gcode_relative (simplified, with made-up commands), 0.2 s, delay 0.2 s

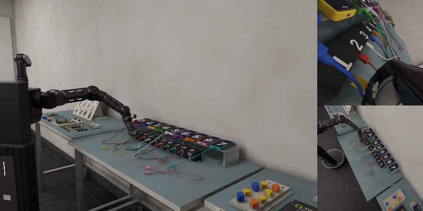R 301 -644 29, 1 -1 -100, -76 -65 0, 0, tips 15 31 90, 16 44 91, 5 37 53, -9 35 47, -18 35 43. Base. Camera -1450 -1116 569, 97 16 -17, 17 -99 1

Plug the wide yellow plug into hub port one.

G91 G1 X2.7 Y-1.7 Z-0.6
